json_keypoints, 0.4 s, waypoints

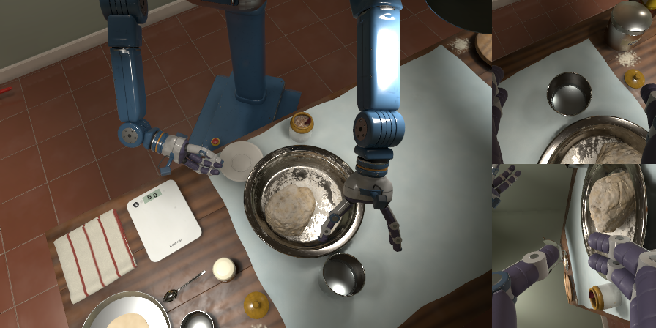R 640 154 191, 3 97 -25, 4 -25 -97, 28, tips 0 -23 146, 12 22 147, -12 22 147. L 763 532 288, 71 13 -70, 20 -98 1, 126, tips 0 75 145, 12 -74 147, -12 -74 146. Camera 984 389 997, -41 -17 -90, -29 95 -5
{"right": {"points": [635.9, 38.1, 220.8, 638.5, 160.3, 213.9, 640.5, 148.3, 167.8], "thumb": [0.0, -23.1, 145.7], "index": [11.5, 21.6, 146.6], "middle": [-11.5, 21.6, 146.6]}, "left": {"points": [678.3, 516.1, 371.7, 777.5, 460.7, 289.1, 748.5, 603.9, 287.5], "thumb": [0.0, 74.9, 145.1], "index": [11.5, -74.4, 146.9], "middle": [-11.5, -74.3, 146.4]}}

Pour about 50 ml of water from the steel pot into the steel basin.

{"right": {"points": [636.0, 38.1, 179.4, 638.7, 160.2, 172.6, 640.7, 148.2, 126.2], "thumb": [0.0, -23.2, 145.7], "index": [11.5, 21.9, 146.7], "middle": [-11.5, 21.9, 146.7]}, "left": {"points": [678.8, 516.3, 329.1, 778.0, 460.9, 246.5, 749.0, 604.1, 244.9], "thumb": [0.0, 75.8, 144.9], "index": [11.5, -74.3, 146.9], "middle": [-11.5, -74.3, 146.5]}}
